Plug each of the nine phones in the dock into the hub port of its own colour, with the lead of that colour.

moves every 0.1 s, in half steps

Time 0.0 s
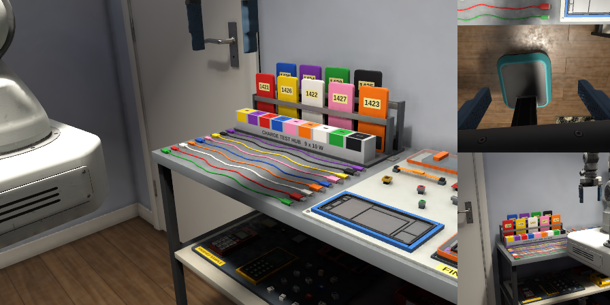C519 R498520426501600500569500428110e433402395

hold
B504500500
B513500500
B524500500
B534500500
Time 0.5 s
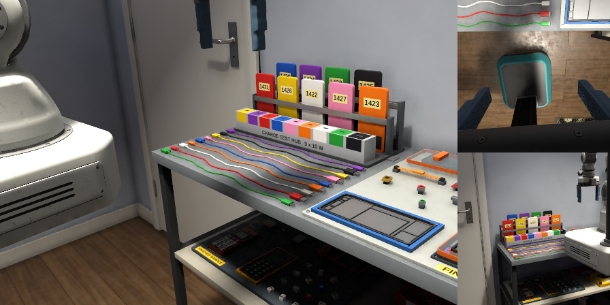C519 R502520431501600501569500428110e437402398

B540500500
B540500500
B536500500
B528500500
B517500500
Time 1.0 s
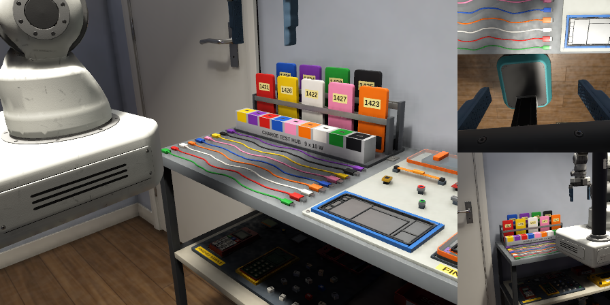C519 R515520443501600500569500428110e450402411

hold
hold
hold
hold
hold
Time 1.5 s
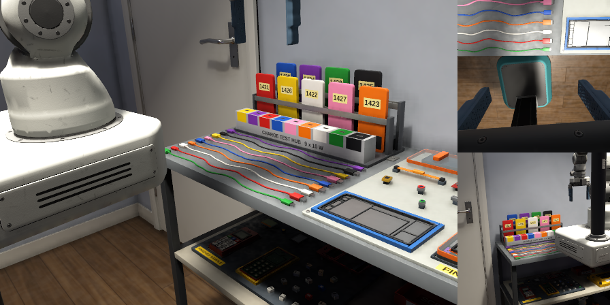C519 R516520443501600500569500428110e451402412

hold
hold
R500506500
R500514500e500514500
R500524500e498526499
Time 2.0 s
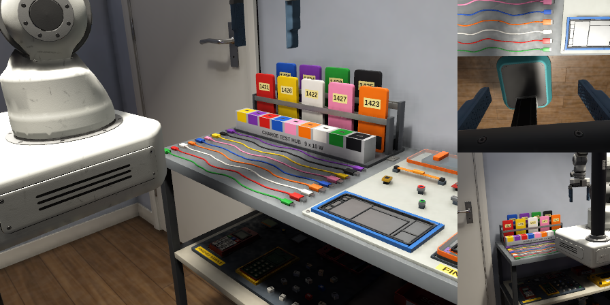C519 R515522443501600500569500428110e451403412

R500532500e497538498
R500540500e500542500
R500550500e503546502
R500554500e508546503
R500552500e506544502
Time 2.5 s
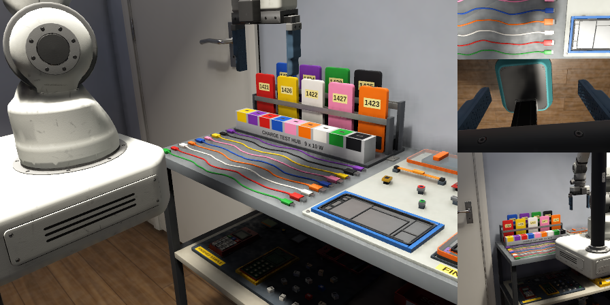C519 R516534443501600500569500428110e452413412

R500546500e502544501
R500544500e500544500
R500540500e498544499
R500542500e498544499
R498544499e500544500
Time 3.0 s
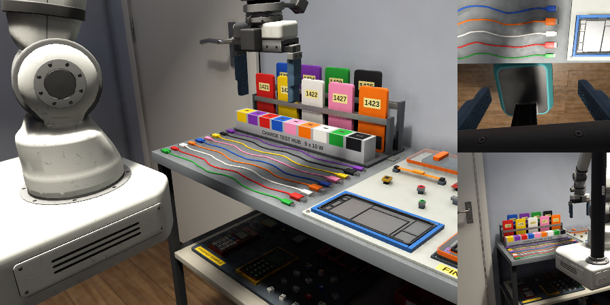C519 R516546443501600500569500428110e452425412

R498544499e500544500
R500542500e498544499
R500542500e498546499
R500546500e500546500
R500546500e502546501
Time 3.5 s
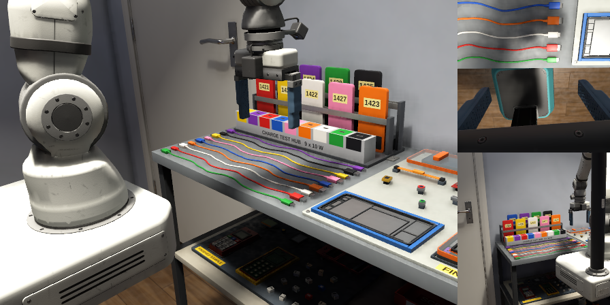C519 R515557443501600500569500428110e452436412

R500544500e500544500
R500542500e500544500
R500544500e500544500
R500544500e500544500
R500542500e500544500
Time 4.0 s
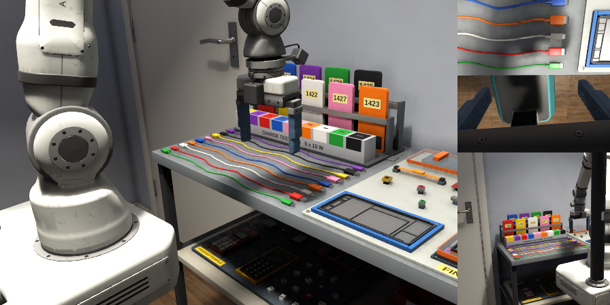C519 R516568443501600500569500428110e452447413

R500542500e500544500
R500544500e500544500
R500544500e500544500
R500542500e498544499
R500540500e497544498
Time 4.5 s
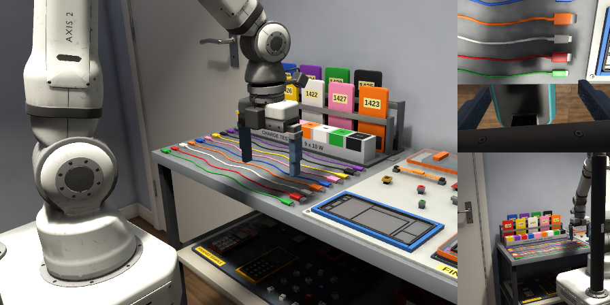C519 R516579443501600500569500428110e452459412

R500536500e494544498
R500528500e492540497
R500520500e494526498
hold
hold
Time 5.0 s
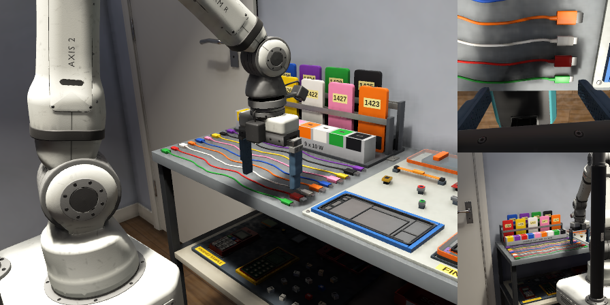C519 R515585443501600500569500428110e451467412

hold
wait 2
R500500500
Re491510496
R500498500e483520492
Re478530489
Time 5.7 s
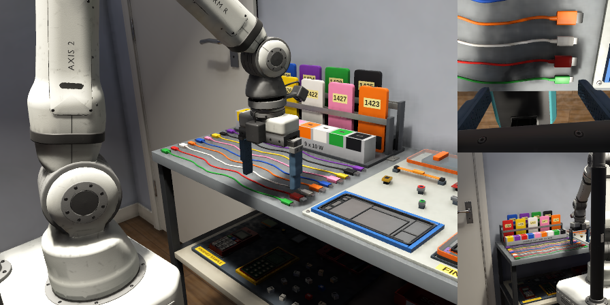C519 R515585443501600500569500428110e449468411

Re478532489
Re478536489
R500500500e478538489
Re480536490
R500502500e483532492
